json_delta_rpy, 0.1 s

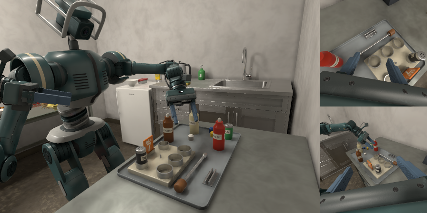R 350 -266 290, 54 79 -29, 84 -54 7, 110. L 554 55 149, 45 -47 -76, -75 -66 -3, 66. Base. Camera 832 -538 390, -53 80 -27, 84 54 -6

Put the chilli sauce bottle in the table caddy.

{"left": {"position": {"x": 7.7, "y": 13.2, "z": 1.4}, "rotation": {"roll": -0.4, "pitch": -0.3, "yaw": 3.9}}}
